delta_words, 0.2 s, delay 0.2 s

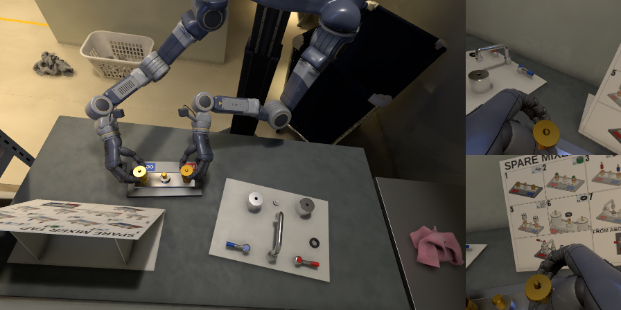R -227 740 357, 70 68 -20, -28 0 -96, 35, tips 15 20 124, 24 70 125, 6 71 125, -10 43 56, -22 42 51. L -67 730 365, -52 69 -51, -69 1 72, 35, tips 13 -20 124, 23 -69 125, 6 -71 125, -10 -43 56, -22 -42 51. Base. Camera 828, 10 85 51, 99 -12 0

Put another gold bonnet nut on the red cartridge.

R down 13 close 15t502517496i499491498m500492497r500500500l500500500 L left 1 down 21 tipaway 0 close 14t503483496i499508498m500510497r500500500l500500500 B500500500
